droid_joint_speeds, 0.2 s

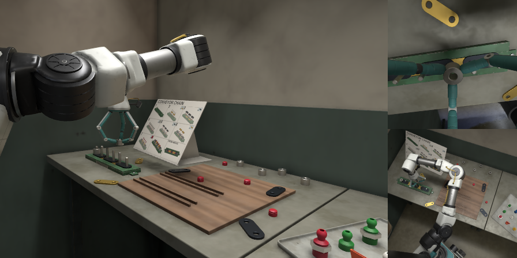R joints -44 118 47 94 -74 82 42, 534 -361 71, 0 0 -100, -96 30 0, 24, tips 0 -17 167, 16 10 167, -16 9 167. Torso joints 258. Base. Camera -530 -242 285, 92 -37 -13, -37 -93 2

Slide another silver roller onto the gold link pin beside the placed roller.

[-0.36, 0.58, 0.16, -0.58, 0.24, -0.14, -0.35, 0.95, 0.000, 0.000, 0.000, 0.000, 0.000, 0.000, 0.000, 0.000, 0.000, -0.003, 0.000, 0.000, 0.00]
